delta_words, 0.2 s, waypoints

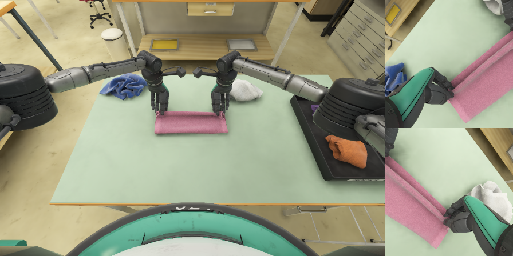R 106 535 425, 7 81 -58, -10 58 81, 0, tips 16 43 124, 22 58 126, 3 55 125, -13 48 122, -28 51 109. L -125 535 429, -6 82 -57, -9 -58 -81, 0, tips 14 -42 125, 21 -55 126, 4 -55 125, -13 -47 122, -28 -49 109. Base. Head 0 54. Camera 1371, 0 84 54, 100 0 0

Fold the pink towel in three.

R right 1 down 2 away 4 tipnear 2 tipright 1t505538477i498476489m502488494l500500500 L left 1 down 2 away 4 tipnear 2t507459475i498525487m501512494r500499500l500499500 B500500500
